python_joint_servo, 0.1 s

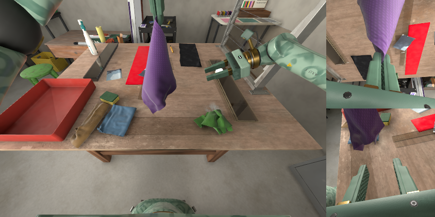R joints 92 55 -76 87 158 -73 -48, 575 -182 246, 10 87 -47, 100 -8 5, 40. L joints 119 6 -63 72 130 -140 -86, 573 13 422, 41 -7 -91, 36 93 9, 2. Torso joints 248. Base. Head 0 50. Camera 182 0 497, 64 0 -77, 0 -100 0
right.servo_j([1.610, 0.967, -1.328, 1.510, 2.755, -1.268, -0.841])
right.gripper.move(0.040)
left.servo_j([2.084, 0.107, -1.097, 1.250, 2.278, -2.447, -1.496])
left.gripper.move(0.002)
torso.move(0.248)
base.move(0.000, 0.000, 0.000)
head.move(0.002, 0.873)

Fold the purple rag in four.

left.servo_j([2.072, 0.085, -1.071, 1.230, 2.277, -2.486, -1.632])
left.gripper.move(0.000)
